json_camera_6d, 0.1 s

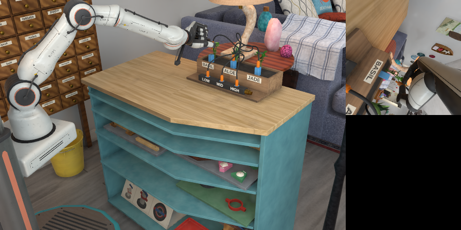R 200 -351 1786, 94 9 34, -26 -46 85, 0, tips 26 51 155, 26 78 157, 9 64 89, -14 62 79, -32 60 72. Camera 738, -5 -87 -48
{"arm": {"position": [0.200, -0.351, 1.786], "rotation": [-0.234, 0.885, 0.404, -0.260, -0.457, 0.850], "gripper": 0.000, "thumb": [0.026, 0.051, 0.155], "index": [0.026, 0.078, 0.157], "middle": [0.009, 0.064, 0.089], "ring": [-0.014, 0.062, 0.079], "little": [-0.032, 0.060, 0.072]}}

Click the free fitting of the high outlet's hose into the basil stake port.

{"arm": {"position": [0.205, -0.344, 1.789], "rotation": [-0.229, 0.884, 0.407, -0.263, -0.459, 0.849], "gripper": 0.000, "thumb": [0.029, 0.077, 0.139], "index": [0.031, 0.055, 0.142], "middle": [0.009, 0.065, 0.089], "ring": [-0.014, 0.062, 0.078], "little": [-0.031, 0.060, 0.072]}}
